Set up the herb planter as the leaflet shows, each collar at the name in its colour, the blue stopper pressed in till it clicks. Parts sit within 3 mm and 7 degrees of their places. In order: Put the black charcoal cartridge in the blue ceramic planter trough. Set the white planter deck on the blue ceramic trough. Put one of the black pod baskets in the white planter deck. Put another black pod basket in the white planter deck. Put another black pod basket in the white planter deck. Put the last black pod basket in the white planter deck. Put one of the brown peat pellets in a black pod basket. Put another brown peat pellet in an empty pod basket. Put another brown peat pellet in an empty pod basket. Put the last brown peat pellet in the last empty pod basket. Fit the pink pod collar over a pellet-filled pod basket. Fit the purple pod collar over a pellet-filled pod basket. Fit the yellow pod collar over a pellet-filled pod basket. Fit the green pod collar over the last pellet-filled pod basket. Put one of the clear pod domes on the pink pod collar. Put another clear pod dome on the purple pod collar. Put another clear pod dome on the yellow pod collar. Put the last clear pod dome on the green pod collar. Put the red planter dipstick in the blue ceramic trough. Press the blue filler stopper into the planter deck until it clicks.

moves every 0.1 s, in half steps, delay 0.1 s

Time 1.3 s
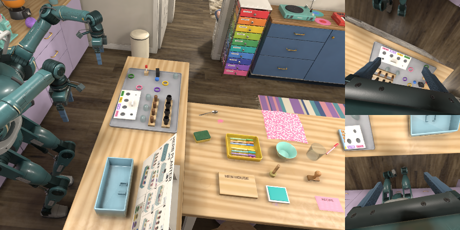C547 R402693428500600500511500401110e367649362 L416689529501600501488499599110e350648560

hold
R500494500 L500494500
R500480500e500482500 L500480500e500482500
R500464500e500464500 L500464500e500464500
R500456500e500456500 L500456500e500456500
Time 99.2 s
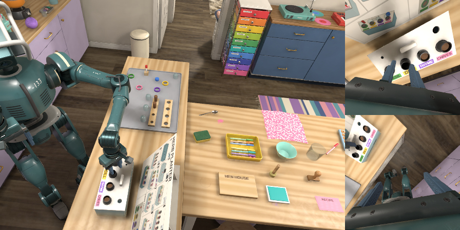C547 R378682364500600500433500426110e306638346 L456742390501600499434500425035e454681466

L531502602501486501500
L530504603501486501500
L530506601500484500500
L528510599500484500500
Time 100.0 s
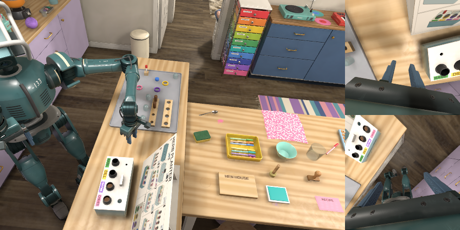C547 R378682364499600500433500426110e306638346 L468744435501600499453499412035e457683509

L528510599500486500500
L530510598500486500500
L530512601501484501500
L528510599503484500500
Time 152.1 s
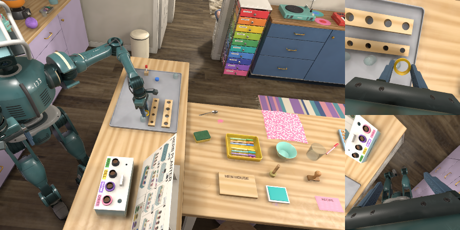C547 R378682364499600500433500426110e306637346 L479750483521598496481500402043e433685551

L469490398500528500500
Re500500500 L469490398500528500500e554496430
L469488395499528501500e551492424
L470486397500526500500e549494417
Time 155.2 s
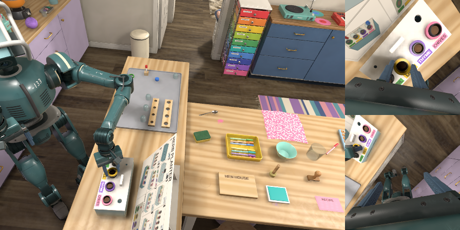C547 R378682364499600500433500426110e306638346 L451747387509598482412500453043e456687471

L499524499
L499516499
hold
hold
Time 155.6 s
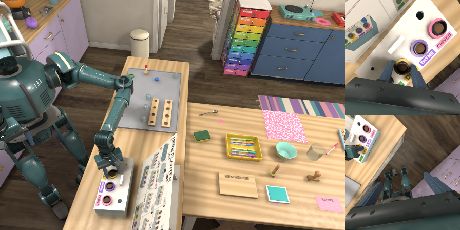C547 R378682364499600500433500426110e306638346 L451751387510598482412500453043e456689470

L500500500500500500514
hold
hold
hold
L500496500
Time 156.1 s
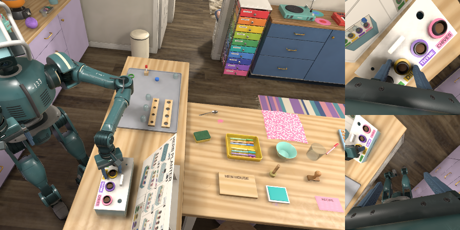C547 R378682364499600500433500426110e306638346 L451751387510598482412500453057e456689470

L500478500
L500458503
L501456520501496499500
L500468541503492500500
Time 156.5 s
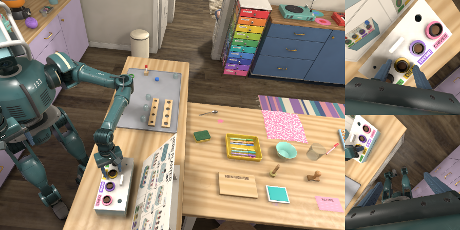C547 R378682364499600500433500426110e306638346 L451746387510598481412500453057e456687471

L502480569503488503500e512478558
L502490592503484503500e515484584
L503496606503482500500
L505502610504482501500
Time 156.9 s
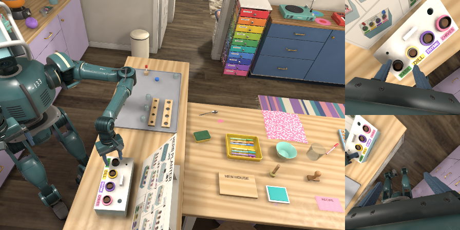C547 R378681364500600500433500426110e306637346 L451741404511598484417500444057e459683489

L506510612504482504500
L507514610503480503500
L509516611503480503500
L509514611503480503500
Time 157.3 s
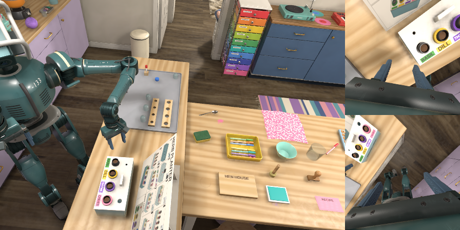C547 R378682364499600500433500426110e306637346 L452743425511598487425500434057e458684506

L510514610504482501500
L512516611504482501500
L510516610504480504500
L510514610504480504500
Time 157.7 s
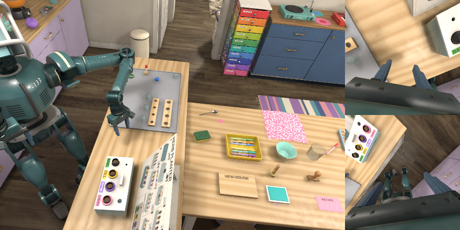C547 R378682364499600500433500426110e306637346 L454746450512599490435500424057e450685530

L510514610503482503500
L510514610501482501500
L510514610503482503500e416502577
Re500504503 L509514609503482503500e412506566
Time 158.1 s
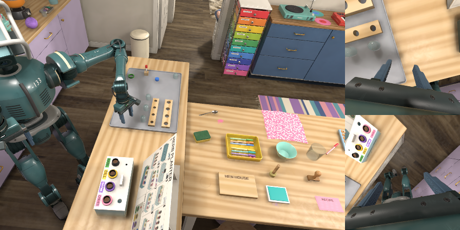C547 R378682364499600500433500426110e306637346 L456749474511599494447500415057e434685550

L507514607502480504500e412502558
L509514609502480504500e414496549
L507514610503480503500e417494540
L505514610501482501500e418496530
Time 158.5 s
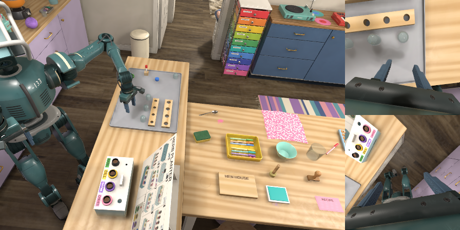C547 R378681364500600500433500426110e306638346 L458752498508600496460500408057e414685563

L503514609501482501500e423496524
L500514609503480503500e433498517
L498514609502480504500
L496514611500480503500
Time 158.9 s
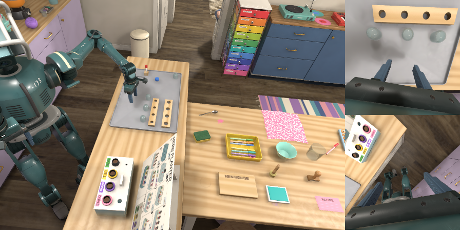C547 R378682364500600500433500426110e306637346 L458755523507600498474500403057e397684569

L495514609501482501500
L490514608503482503500e459500503
L488514608502480504500e459506503
L485514608500480503500e463504502
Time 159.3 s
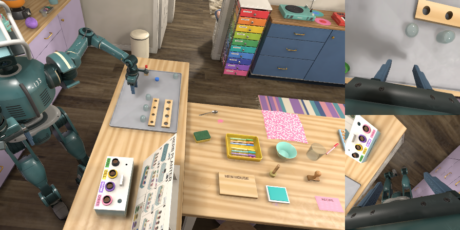C547 R378682364499600500433500426110e306637346 L457759547505600500488500401057e386683570

L482514608500482503500e472504501
L478514607500482503500e479504499
L473514606503480503500e483504501
L472512602503482503500e487508499
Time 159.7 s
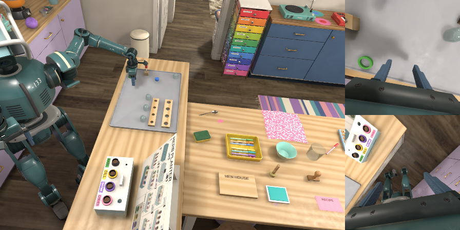C547 R378682364500600500433500426110e306637346 L452762571502600499503499400057e379685571

L473512592500484503500
L475510577500486503500
L481508556501490501500
L486506536500492500500
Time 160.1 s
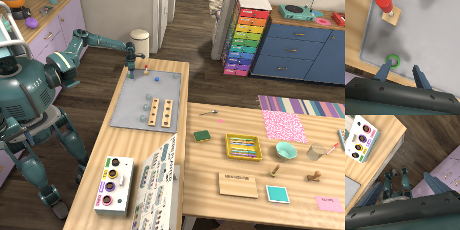C547 R378682364499600500433500426110e306637346 L446765593500600500516500401057e378686571

L492502520
hold
hold
hold
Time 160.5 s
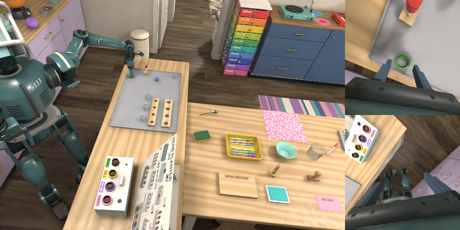C547 R378682364500600500433500426110e306637346 L444765596500600500519500402057e378687571

hold
L499514499
L499528499
L500528500
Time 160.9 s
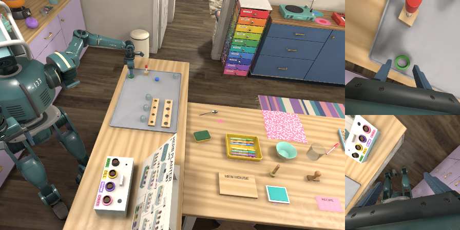C547 R378682364499600500433500426110e306637346 L444767596500600500519500402057e378688571

L500522500e501518499
L500512500e499510499
Le500502500
L500500500
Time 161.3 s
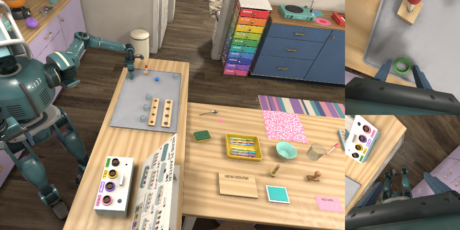C547 R378682364499600500433500426110e306637346 L444771596500600500519500402057e379690570

hold
hold
hold
L500500500503502500484
hold
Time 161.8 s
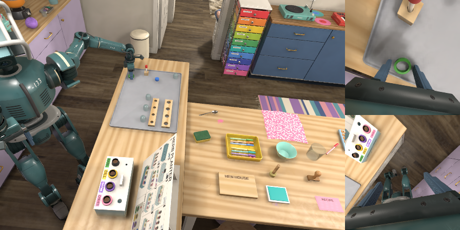C547 R378682364499600500433500426110e306637346 L444771596500600500519500402057e379690570

L500500500500500500500
hold
L501490499
L501472496
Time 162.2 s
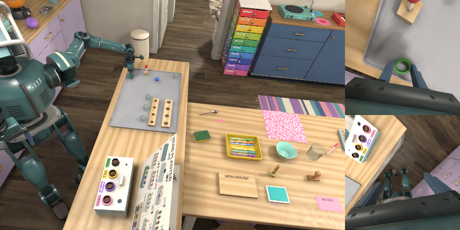C547 R378682364499600500433500426110e306637346 L444771596500600501518501402043e379690570

L505464483500502500500
L513470463500508500500
L521480438500514500500e504488501
L529484415499516501500e510494501
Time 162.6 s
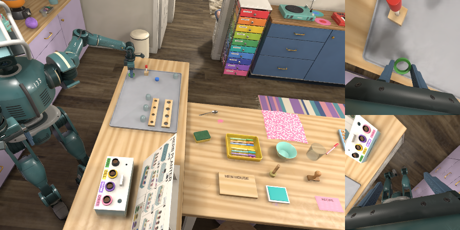C547 R378682364499600500433500426110e306637346 L446764590500600501514501401043e378686571

L530486402499518501500e517492499
L525488398500520500500e518492501
L522488396500520500500e521494501
Re501504499 L521486394500520500500
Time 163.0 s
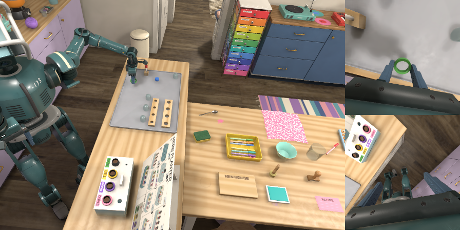C547 R378681364499600500433500426110e306637346 L452761569500600501500501400043e380684571

L518488394499520501500
L513488395499520501500
L510486395499520499500
L507488395500520500500
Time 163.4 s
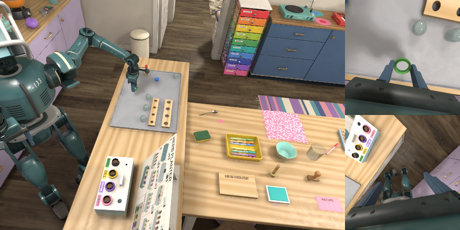C547 R378682364499600500433500426110e306638346 L456758545500600501485501401043e387683570

L505488394499520501500
L503488394499520501500e559508489
L498488395499520501500e563512485
L497486394500520500500e571510479
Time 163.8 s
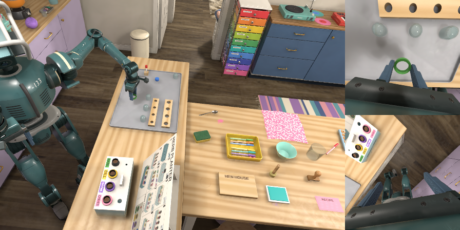C547 R378682364499600500433500426110e306638346 L457755519499600501468501405043e403684568

L497486394500520500500
L496488395499520501500
L494488394497520500500
L491488394499518499500
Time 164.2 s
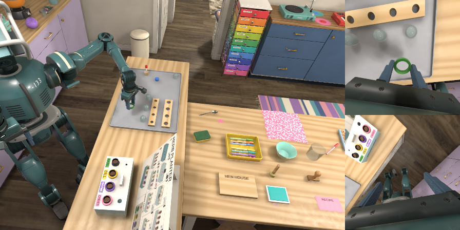C547 R378682364499600500433500426110e306637346 L456753498500600501456501410043e416684562

L491486394500518500500
L491488394499520501500
L491488394499520501500
L488488394500520500500
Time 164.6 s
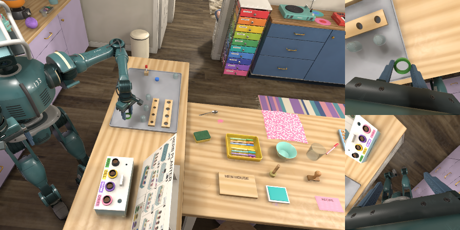C547 R378682364499600500433500426110e306637346 L455750475500600501443500418043e435685549

L488486394500520500500
L490486396500520500500
L491486394497520500500e552494399
L491486394497520500500e542490398
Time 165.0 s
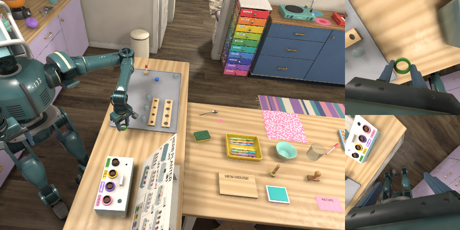C547 R378682364499600500433500426110e306637346 L452747451500600501431501428043e450686528

L494486394500520500500e534492395
L493488396500520500500e525496393
L494488394497520500500e515498395
L496492395497520500500e507498398
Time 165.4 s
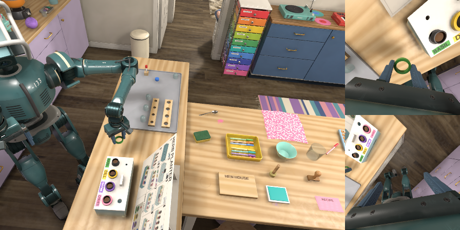C547 R378682364499600500433500426110e306638346 L451743425500600501420500441043e459684499

L497496402500518500500e500498402
L499502415500516500500e495502417
L501506433497512500500e493504437
L502508453497508500500
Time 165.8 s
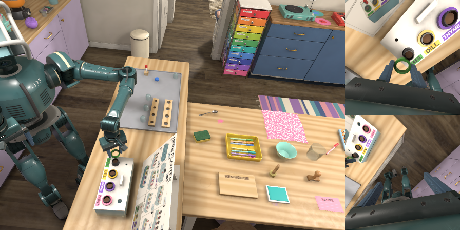C547 R378682364499600500433500426110e306638346 L450743408499600501413500450043e458684483

L502506472499504499500
L501502487499502499500
hold
hold
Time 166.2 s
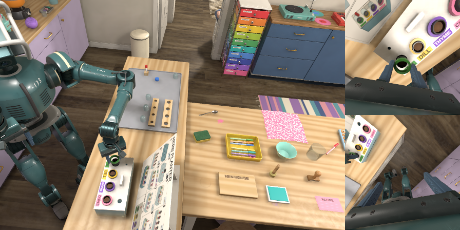C547 R378682364499600500433500426110e306638346 L450744402500600501412500453043e457685477

hold
hold
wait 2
L501504501
L503510503
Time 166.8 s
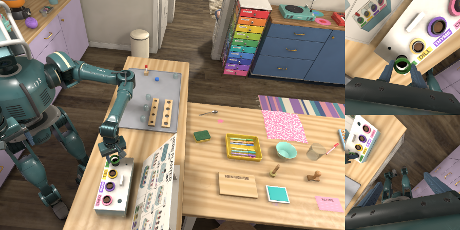C547 R378682364499600500433500426110e306638346 L451744402500600500412500453043e457685477

L501512501
L500512500
L500512500
L500516500
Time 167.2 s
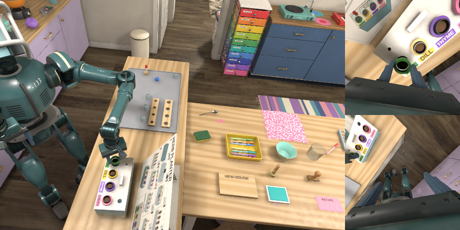C547 R378682364499600500433500426110e306638346 L451747403500600500412500453043e457686477

L500522500
L499526501
L500516500
hold
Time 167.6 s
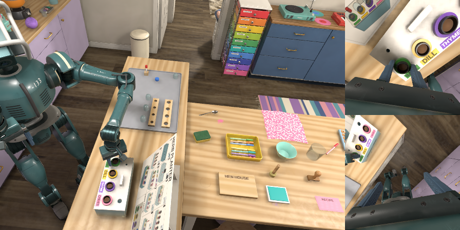C547 R378682364499600500433500426110e306638346 L451751403500600500412500453043e457688477

hold
L500502500500500500514
hold
hold
hold
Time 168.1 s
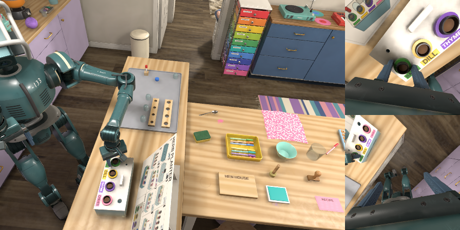C547 R378682364499600500433500426110e306638346 L451752403500600500412500453054e457688477

L500496500
L500478500
L502460504
L505460518500496500500
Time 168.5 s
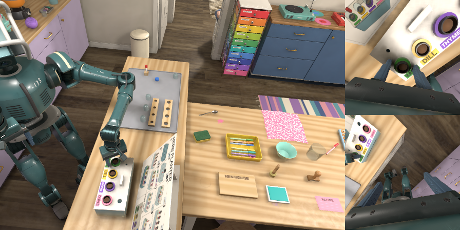C547 R378682364499600500433500426110e306638346 L451750403500600500412500453057e457688477

L510470534499492499500
L517480559497486497500
L523492581496480496500
L527504592496478496500
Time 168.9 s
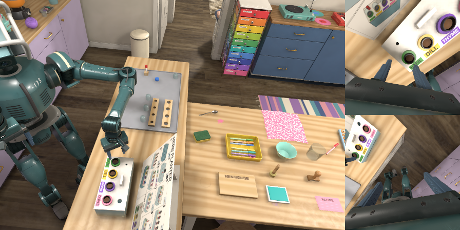C547 R378682364499600500433500426110e306638346 L453743410501600499415500447057e459685486

L527512595496476496500
L527516595496476496500
L528520594496478496500
L528522596496478496500
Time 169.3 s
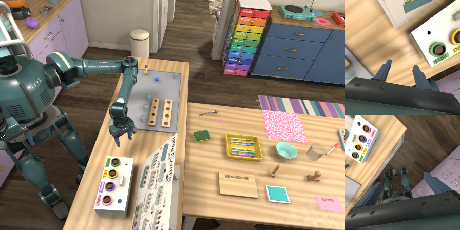C547 R378682364499600500433500426110e306638346 L459745431505600495426500433057e457686509

L528522596496476496500
L528520594496476496500
L527520595497478494500
L528520596497478494500
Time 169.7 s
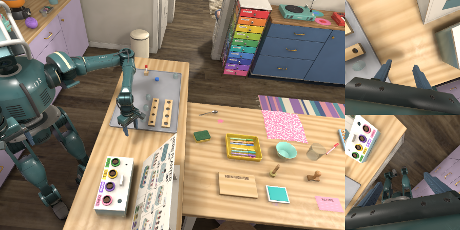C547 R378682364499600500433500426110e306638346 L466750455510599492440500420057e447687535

L528522596497476494500
L528520594497476494500
L527520592498478496500
L523518581498480496500
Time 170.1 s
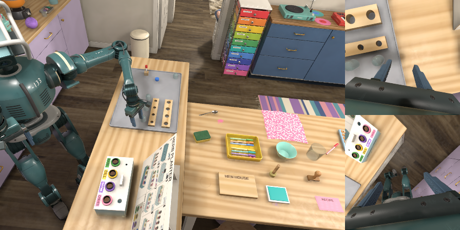C547 R378682364499600500433500426110e306638346 L472754476515598492456500410057e434685550

L520514567500484494500e459498536
Re500502503 L515510552500488497500e469504525
L511506535500492497500
L506504517
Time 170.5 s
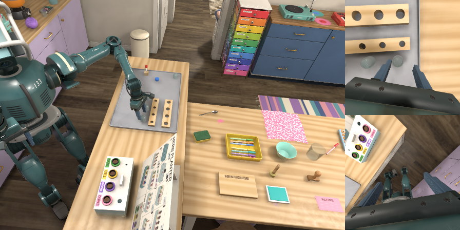C547 R378682364499600500433500426110e306638346 L475757489519598493465500406057e428685555

L500502506500498500500
L500500500
hold
hold
